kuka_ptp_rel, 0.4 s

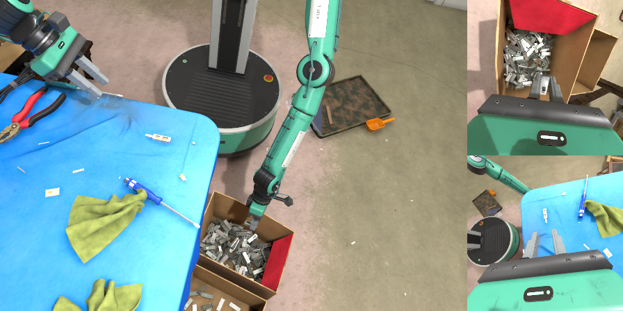R joints 98 43 -98 76 133 -68 114, 703 -189 907, 0 66 -75, 100 0 0, 28. L joints 49 12 -112 27 74 -20 -64, 689 245 302, 40 -1 -92, 89 -25 39, 16. Torso joints 475. Camera 1188 130 1489, -55 -1 -84, -17 98 11

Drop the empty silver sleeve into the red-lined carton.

R: PTP_REL {A1 0.14, A2 -0.02, A3 -0.07, A4 -0.03, A5 0.09, A6 -0.05, A7 0.02}
L: PTP_REL {A1 -0.81, A2 -0.69, A3 1.45, A4 -1.77, A5 0.96, A6 0.07, A7 -2.46}
L: GRIP(0.0)
SET_torso({t1 -1.1})
